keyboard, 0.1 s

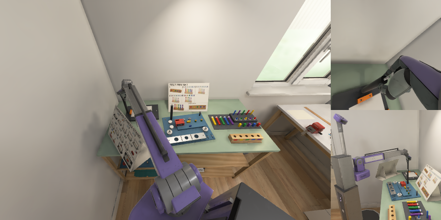R -391 646 828, -1 100 0, -75 0 66, 4, tips 17 30 122, 16 65 123, 7 34 82, -8 30 75, -17 31 65. Base. Head -49 44. Camera 1667, 0 69 72, 100 0 0

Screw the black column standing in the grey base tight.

> z6 thumb -2 -1 0 index 1 0 0
